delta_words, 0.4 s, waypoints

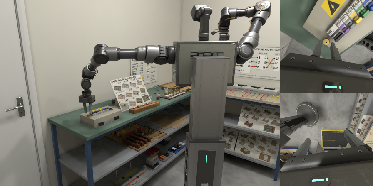R 657 103 1726, 0 100 0, 44 0 90, 110. L -390 526 1488, 0 100 0, 98 0 -21, 28. Base. Camera 635, 0 25 97, 100 1 0

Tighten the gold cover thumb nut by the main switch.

R right 0 L up 2 ccw 49
